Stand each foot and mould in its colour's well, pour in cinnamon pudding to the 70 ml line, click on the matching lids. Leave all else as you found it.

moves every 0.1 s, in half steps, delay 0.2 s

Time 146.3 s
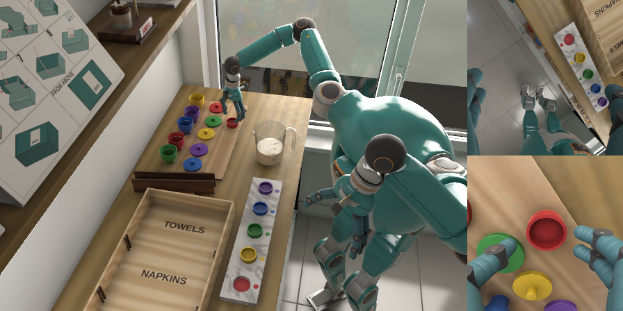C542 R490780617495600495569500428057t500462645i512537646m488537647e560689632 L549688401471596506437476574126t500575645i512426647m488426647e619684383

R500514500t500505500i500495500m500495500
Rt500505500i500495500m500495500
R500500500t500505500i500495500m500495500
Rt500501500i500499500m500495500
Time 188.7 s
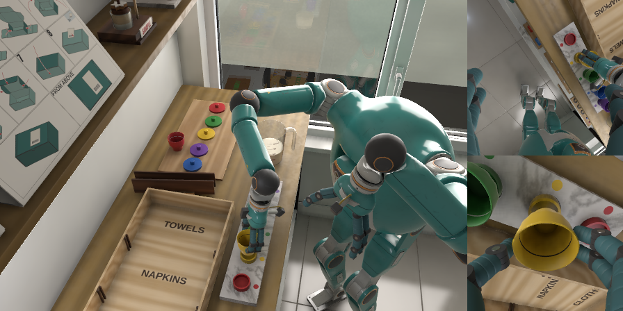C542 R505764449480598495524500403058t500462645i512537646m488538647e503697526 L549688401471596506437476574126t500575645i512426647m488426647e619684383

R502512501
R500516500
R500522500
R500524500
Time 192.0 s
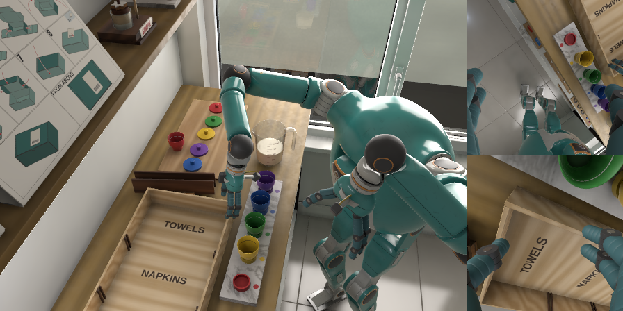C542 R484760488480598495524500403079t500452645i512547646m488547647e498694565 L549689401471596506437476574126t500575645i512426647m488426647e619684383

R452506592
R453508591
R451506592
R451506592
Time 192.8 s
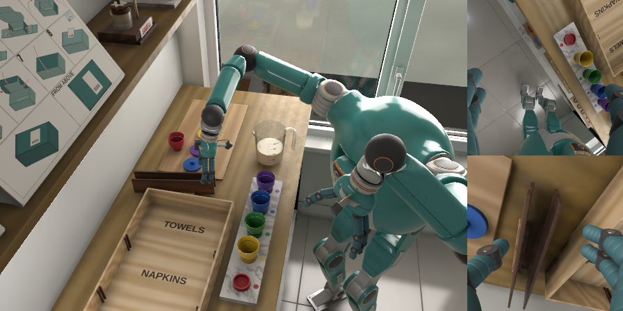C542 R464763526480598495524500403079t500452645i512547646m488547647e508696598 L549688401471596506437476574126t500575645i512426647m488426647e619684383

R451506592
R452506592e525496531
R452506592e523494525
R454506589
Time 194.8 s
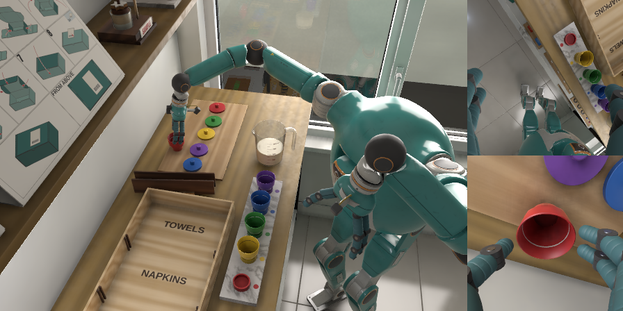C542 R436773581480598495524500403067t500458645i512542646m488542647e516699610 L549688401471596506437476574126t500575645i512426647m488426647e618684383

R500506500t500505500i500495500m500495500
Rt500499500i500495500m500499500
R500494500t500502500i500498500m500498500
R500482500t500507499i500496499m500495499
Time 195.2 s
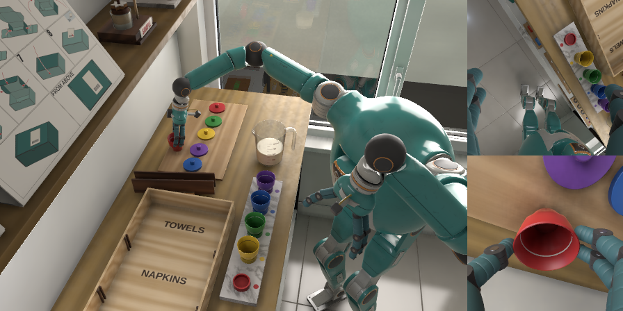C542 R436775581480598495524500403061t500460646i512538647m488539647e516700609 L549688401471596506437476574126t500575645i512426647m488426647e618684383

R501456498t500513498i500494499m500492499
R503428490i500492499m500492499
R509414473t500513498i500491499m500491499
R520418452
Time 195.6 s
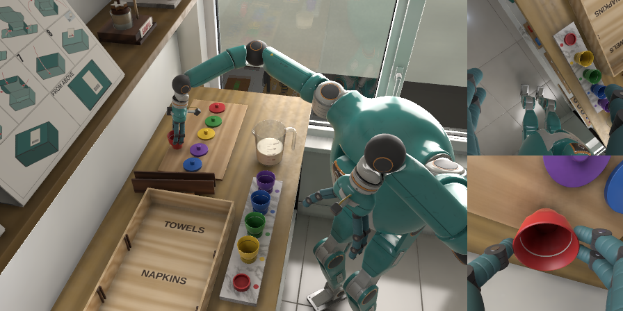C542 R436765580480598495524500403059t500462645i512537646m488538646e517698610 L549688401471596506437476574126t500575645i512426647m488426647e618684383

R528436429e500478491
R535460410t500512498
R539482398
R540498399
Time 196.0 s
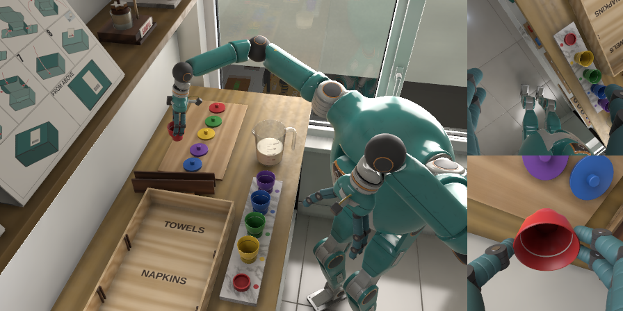C542 R441752569480598495524500403059t500462645i512537646m488538646e517693609 L549688401471596506437476574126t500575645i512426647m488426647e619684383

R539502398
R541504398
R541504398
R541502398e472494450
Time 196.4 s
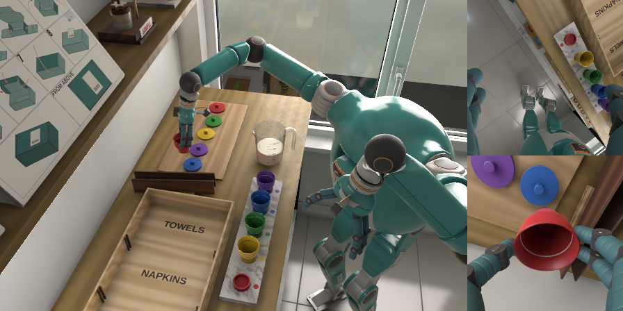C542 R450751546480598495524500403059t500462645i512537646m488538646e512693602 L549688401471596506437477574126t500575645i512426647m488426647e619684383

R541502398e470490444
R541502398
R541502398
R540504399498500499500
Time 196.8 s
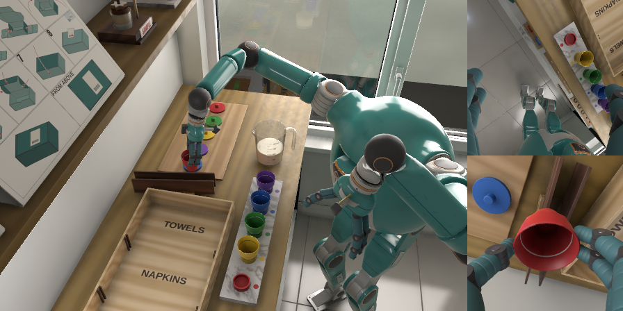C542 R459752524480598496524501403059t500462645i512537646m488538646e505692590 L549688401471596506437476574126t500575645i512426647m488426647e619684383

R540502397
R539502398e479494417
R540502399e485492416
R543502399e489496409
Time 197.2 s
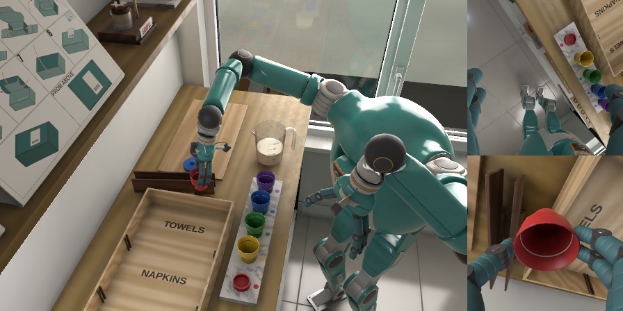C542 R468752501480598495524500403059t500462645i512537646m488538646e500692573 L549688401471596506437477574126t500575645i512426647m488426647e619684383

R543504399
R540502399
R540504399
R541502398e513502401
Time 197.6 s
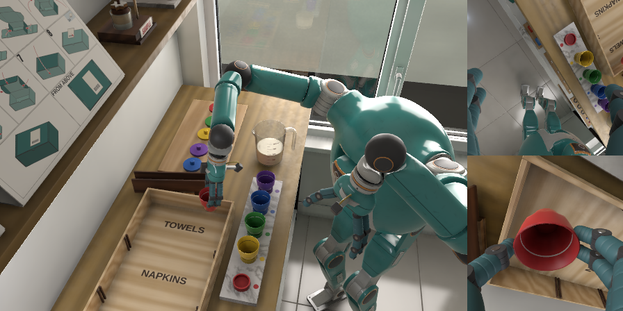C542 R479753476480598496524501403059t500462645i512537646m488538646e498692553 L549688401471596506437476574126t500575645i512426647m488426647e619684383

R541502398e521500403
R540502399e527504404
R540504401e533510405
R540504399e541512402
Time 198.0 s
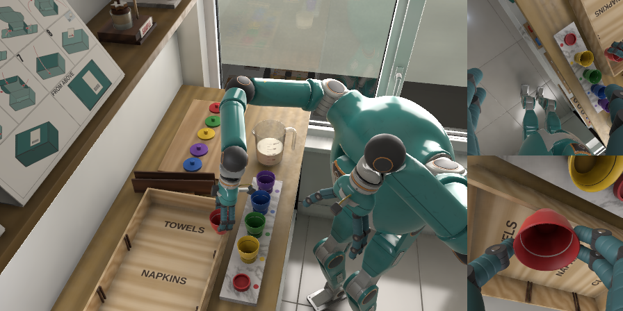C542 R488753453480598496524501403059t500462645i512537646m488538646e502693530 L549688401471596506437477574126t500575645i512426647m488426647e619684383

R541512402e548518406
R539526407e554526408
R531538426
R517550457
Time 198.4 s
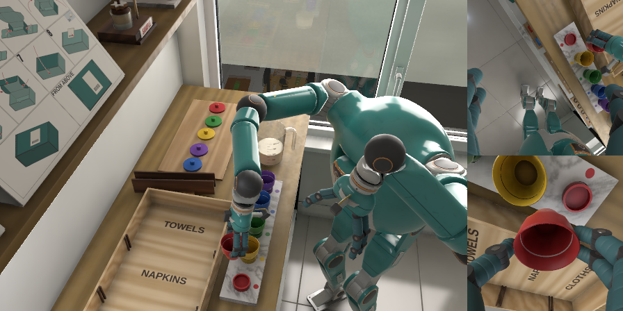C542 R496755434480598496524501403059t500462645i512537646m488538646e513697509 L549688401471596506437477574126t500575645i512426647m488426647e619684383

R505538482
R501520494
hold
hold
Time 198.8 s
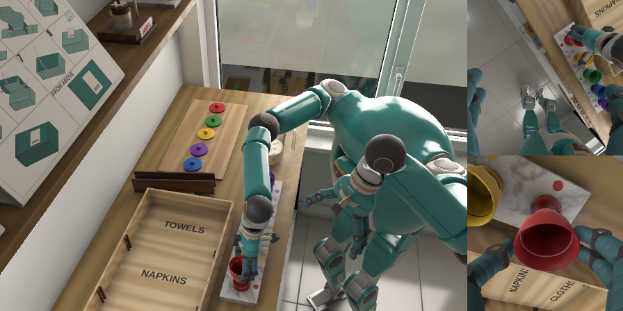C542 R499764425480598496524500403059t500462645i512537646m488538646e517703502 L549688401471596506437476574126t500575645i512426647m488426647e618684383

hold
R501504503
R501506503
R501510503
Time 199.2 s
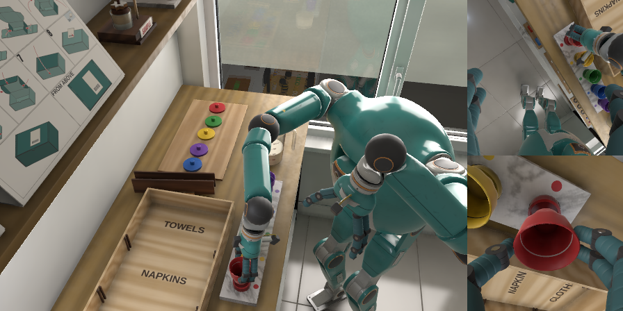C542 R499764425480598495524500403059t500462645i512537646m488538646e517703503 L549688401471596506437476574126t500575645i512426647m488426647e618684383

R501516503502500501500
R500522500
R500524500
R500522500
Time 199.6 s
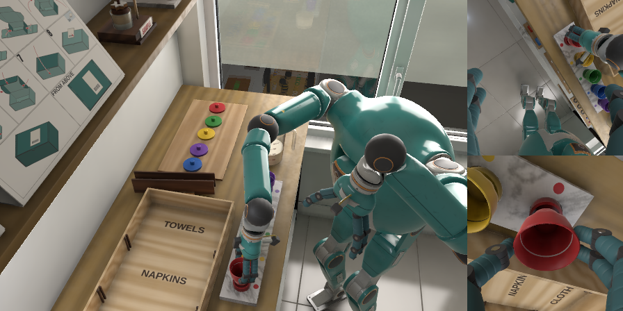C542 R500767426480598496524501403059t500462645i512537646m488538646e517705503 L549688401471596506437476574126t500575645i512426647m488426647e618684383

R500518500
R500512500
R500504500
hold
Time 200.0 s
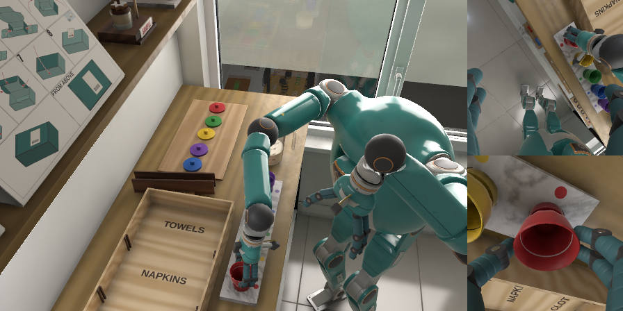C542 R499772426480598496524501403059t500462645i512537646m488538646e516707502 L549688401471596506437476574126t500575645i512426647m488426647e618684383

hold
Rt500506500i500495500m500495500
R500498500t500499500i500499500m500500501
R500496500t500499500i500502500m500502500
R500494500t500498500i500503500m500503500
R500482500t500497500i500504500m500504500
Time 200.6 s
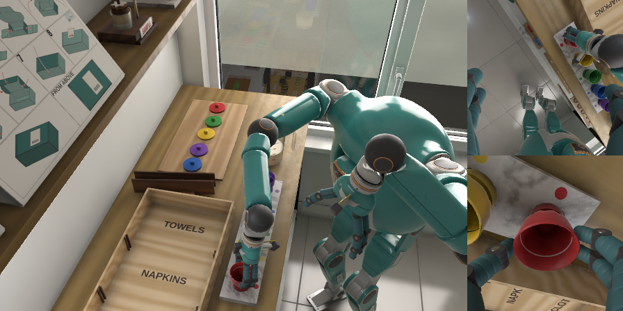C542 R499772426480598496524501403061t500460645i512538647m488539647e516707502 L549688401471596506437476574126t500575645i512426647m488426647e618684383

R500468500t500492500i500508500m500507500
R500454500t500485500i500515500m500515500
R500446500t500481500i500521500m500521500
R500448500t500474500i500525500m500525500e507468499
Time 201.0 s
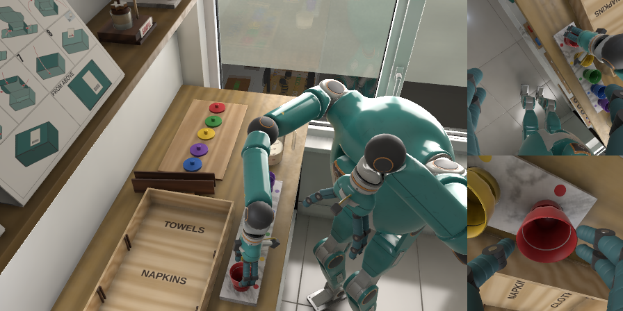C542 R500767426480598496524501403073t500455646i512544647m488545647e517704503 L549688401471596506437476574126t500575645i512426647m488426647e618684383

R500458500t500482501i500520500m500515500
R498474499m500511499
Rt500494499
R500500500
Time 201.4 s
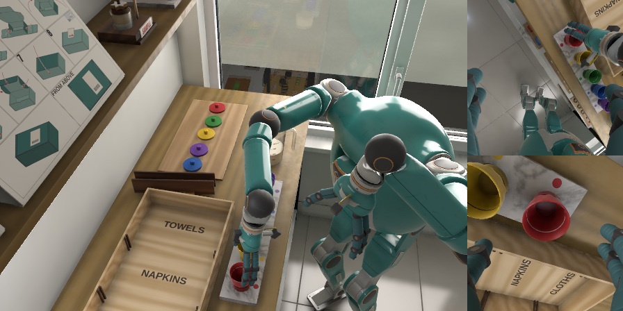C542 R499756426480598496524501403126t500428647i512573647m488571647e518698503 L549688401471596506437476574126t500575645i512426647m488426647e619684383

Rt500498499
hold
B496502493
B490505479
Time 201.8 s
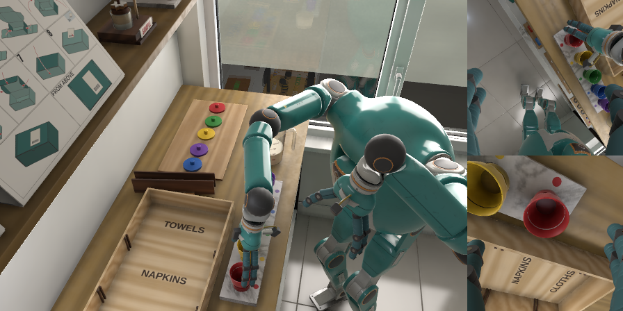C542 R499756426480598496524501403126t500425646i512574647m488574647e518698503 L549688401471596506437476574126t500575645i512426647m488426647e618684383

B484508464
B479511452
B474514442
B471516434
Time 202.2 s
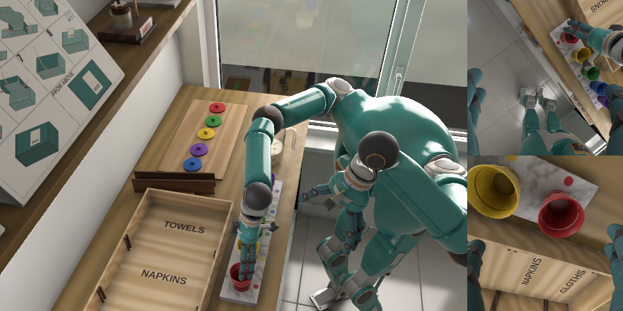C542 R498756439479598498514501401126t500425646i512574647m488574647e524698513 L545688409472596509445476580126t500575645i512426647m488426647e613684384

B469517429
B469517430
B470517432
B473515439
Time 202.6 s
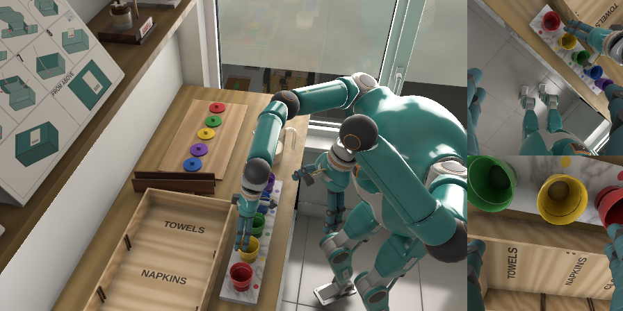C542 R500756466479598502493501400126t500425646i512574647m488574647e542698533 L540688427474596515463477590126t500575645i512426647m488426647e601684388

B477513447
B482510459
B488506473
B495503487
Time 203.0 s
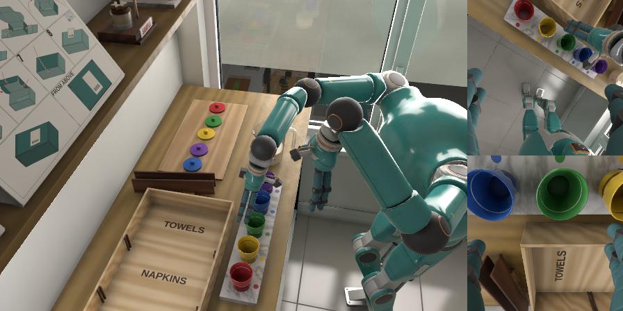C542 R506756484480598505478501402126t500425645i512574647m488574647e558698546 L539688440477596518477477595126t500575645i512426647m488426647e592684393

hold
hold
hold
hold
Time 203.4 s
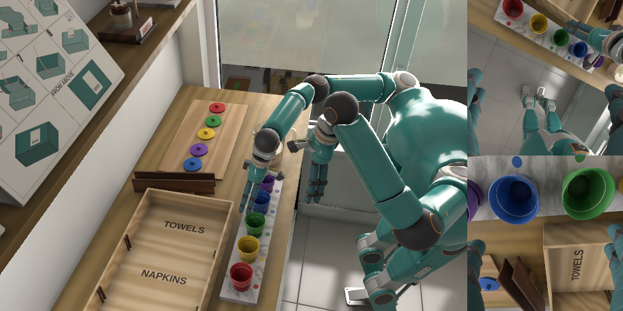C542 R507756488480598506475501403126t500425645i512574647m488574647e560698547 L538688443478596519481476595126t500575645i512426647m488426647e591684394

R503474504492496512500
R502452505484494523500
R503444511477494527500
R504452513474496525500
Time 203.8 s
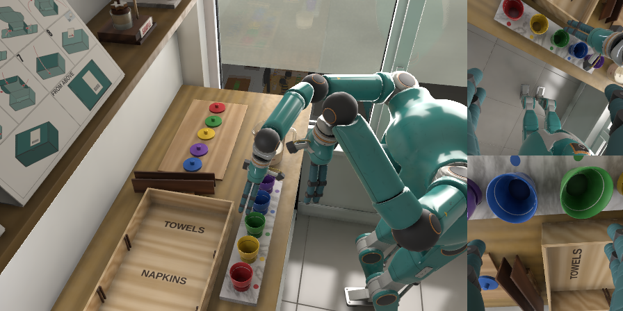C542 R507751488472596500477493403126t500425645i512574647m488574647e559694554 L538688442477596519481476595126t500575645i512426647m488426647e591684394

R504456518471500521500
R506458523468502518500
R508462529468502515500e513490592
R508466533464502513500e518496592
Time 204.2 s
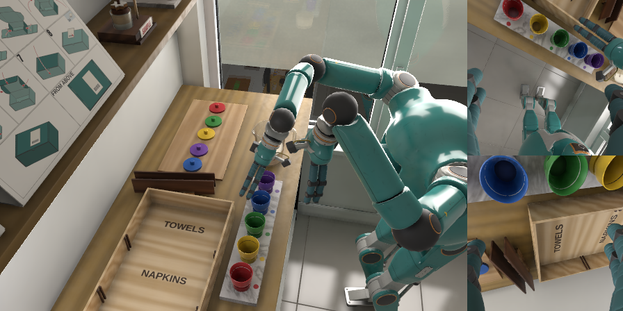C542 R508740492456587480481469407126t500425645i512574647m488574647e560690574 L538688443478596519481476595126t500575645i512426647m488426647e591684394

R508470538463504510500
R507474539465506507500
R507482544464508504500
R508486547463508501500
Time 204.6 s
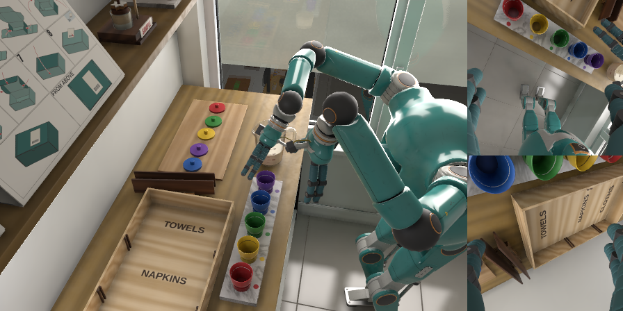C542 R509733500448575459482443420126t500425645i512574647m488574647e564691594 L539688443478596519481476595126t500575645i512426647m488426647e591684394

R508490549464508500500
R509494548465508498500
R510498550463510497500
R510502550464510495500
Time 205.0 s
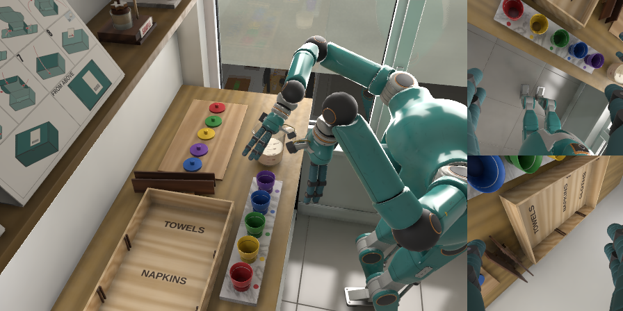C542 R511730510445561444477424440126t500425645i512574647m488574647e572697612 L539688443477596519481476595126t500575645i512426647m488426647e591684394

R509502552465508493500
R510502555463508492500e552518556
R510504555463508492500e556514553
R510504555466508492500
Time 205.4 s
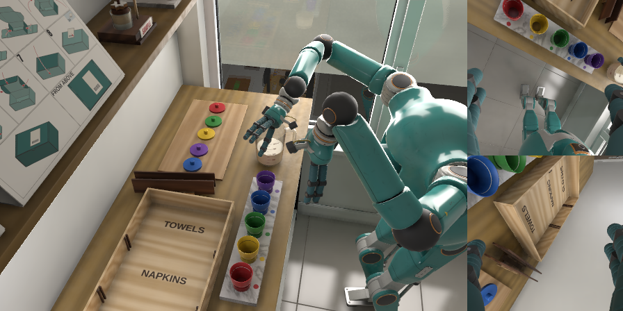C542 R513730521442547433469411465126t500425645i512574647m488574647e583702626 L538689443478596519481476595126t500575645i512426647m488426647e591684394

R511502557464508491500 L500500500
R512506556467506490500
R508502545475504492500
R506502528485500494500
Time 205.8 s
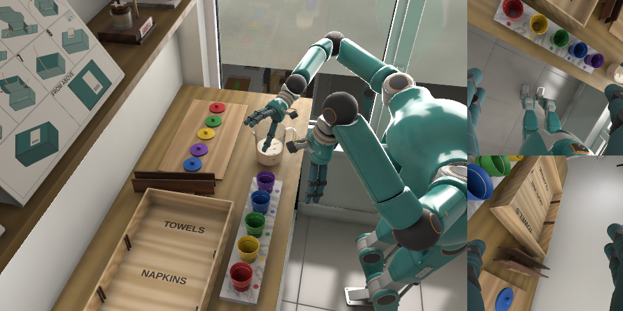C542 R515731532441533426462408488126t500425645i512574647m488574647e596705636 L538689443478596519481476595126t500575645i512426647m488426647e591684393

R505502521488500496500
R502500521488502496500
R502502523488502496500
R504502522488500496500
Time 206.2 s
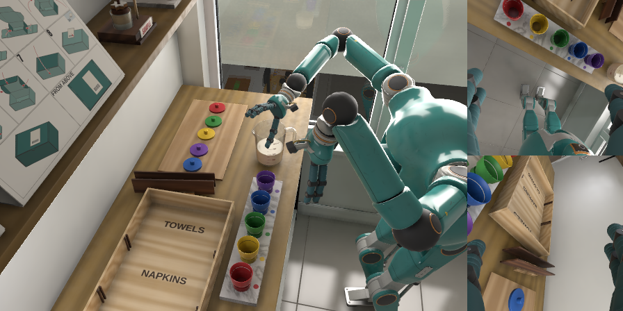C542 R517731538441526423459409501126t500425645i512574647m488574647e601702638 L538689443478596519481476595126t500575645i512426647m488426647e591684394

R505502525488498494500e524580524 Le497502501
R504500527488498494500e527614527
R510490541484496492500e543612531 Le492510503
R516462548480494499500
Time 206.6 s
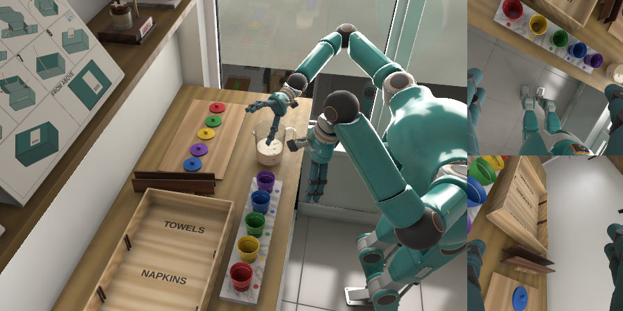C542 R516736542440524423454412509126t500425645i512574647m488574647e602709640 L538691442479596519480477595126t500575645i512426647m488426647e591685393

R519502546480494492500
R512492556475496492500
R510500564474496489500
R511504575473494486500e546602499
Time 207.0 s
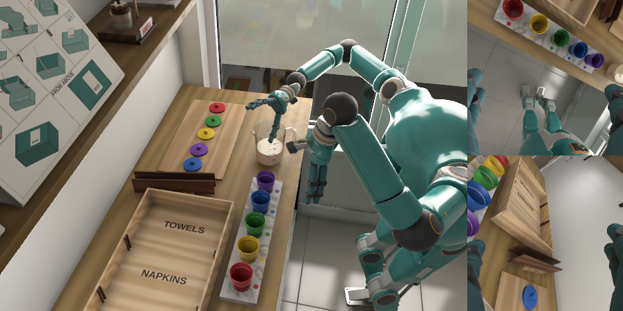C542 R519731552444515419450416520126t500425645i512574647m488574647e612725644 L539688443477595519481476595126t500575645i512426647m488426647e591684394

R513504588473490482500e541604490
R514510595475486478500e529588483
R515516593480482474500e511570479
R512526585485480472500e495546479
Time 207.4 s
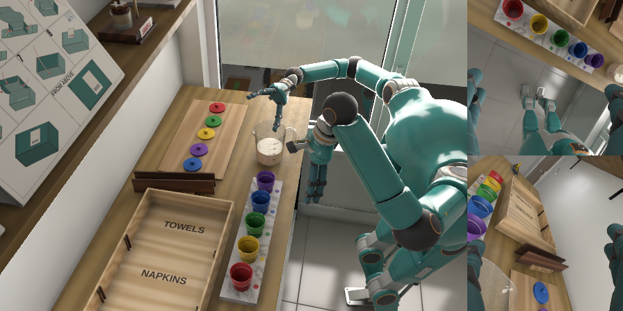C542 R522732571451505413438428531126t500425645i512574647m488574647e621745643 L539688443477596519481476595126t500575645i512426647m488426647e591684394

R511534571490480470500e481524484
R508540558492480467500e473512486
R505544547494480468500e464510486
R505548539499478468500e460502486
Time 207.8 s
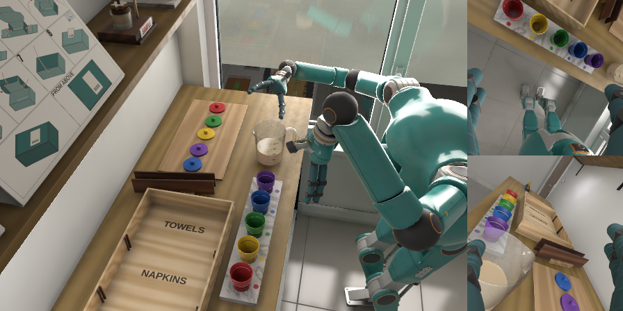C542 R526739587466506406419447526126t500425645i512574647m488574647e618752639 L538689443478596519481476595126t500575645i512426647m488426647e591684393

R504552527499478468500e459492488
R502548519499480468500
R501550516501480467500
R501550512503482468500
